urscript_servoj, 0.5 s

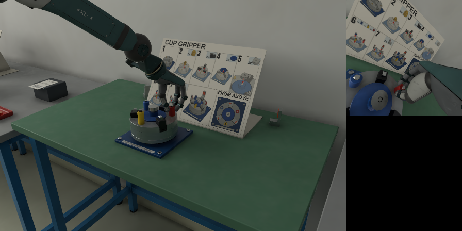R joints -17 38 89 17 2, 682 203 114, -2 1 -100, 96 26 -2, 12, tips 16 31 125, 25 57 126, 6 59 125. Torso joints 626. Base. Camera 483 -649 505, 21 88 -43, 97 -24 -3
servoj([-0.2900, 0.6583, 1.5532, 0.3013, 0.0295])
rq_move(223)
set_thumb([0.016, 0.031, 0.125])
set_index([0.025, 0.057, 0.126])
set_middle([0.006, 0.059, 0.125])
set_torso([0.626])
set_base([0.000, 0.000, 0.0000])

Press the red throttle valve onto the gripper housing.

servoj([-0.2900, 0.6671, 1.5558, 0.2895, 0.0294])
rq_move(255)
set_thumb([0.019, 0.054, 0.117])
set_index([0.022, 0.045, 0.122])
set_middle([0.005, 0.049, 0.120])
set_base([0.000, 0.000, 0.0003])
